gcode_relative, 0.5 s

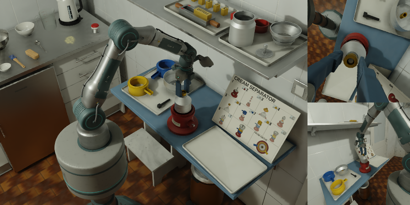R 570 15 243, 0 1 -100, 97 26 1, 43. Base. Camera -201 -1200 1449, 32 67 -67, 89 -46 -4

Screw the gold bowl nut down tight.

G91 G1 X-16.5 Y14.0 Z0.2 A-0.5 B-0.1 C61.6 S42.8
